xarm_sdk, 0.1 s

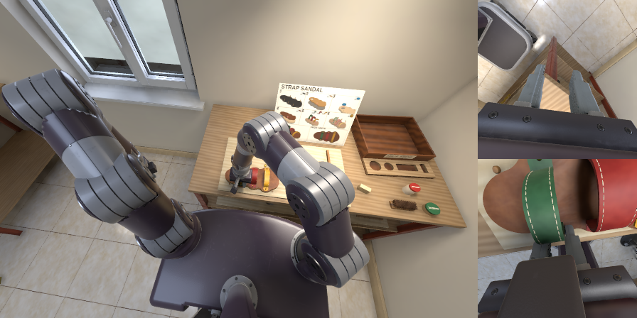R 341 47 47, -1 0 -100, 0 -100 0, 24. L 253 402 165, 1 1 -100, 84 54 1, 38. Base. Camera 9 12 849, 50 7 -86, 14 -99 0
right.set_servo_cartesian([340.7, 46.9, 47.1, 180.0, 0.5, -0.2])
right.set_gripper_position(220)
left.set_servo_cartesian([253.3, 401.9, 165.0, 179.5, -0.1, 122.8])
left.set_gripper_position(346)
base.move(0.0, 0.0, 0.0)

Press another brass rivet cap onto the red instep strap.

right.set_servo_cartesian([334.4, 41.8, 64.3, 180.0, 0.5, -0.2])
left.set_servo_cartesian([253.4, 401.8, 165.0, 179.5, -0.2, 122.8])
base.move(0.0, 0.1, 0.0)
